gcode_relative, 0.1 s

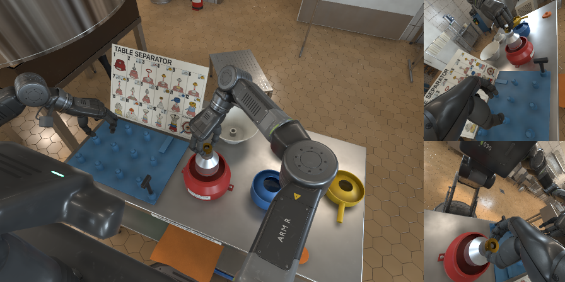R 468 -5 197, 0 1 -100, -87 49 0, 27, tips 16 24 124, 24 65 125, 6 67 125, -10 43 56, -22 42 51. L 398 332 194, 1 0 -100, -71 70 0, 42, tips 15 -18 125, 23 -75 126, 6 -75 125, -10 -40 66, -22 -39 59. Base. Camera 62 -188 810, 56 23 -79, 39 -92 1

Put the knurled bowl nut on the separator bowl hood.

T1 G91 G1 X0.0 Y0.0 Z-1.2 A0.0 B0.0 C0.0 S12.2
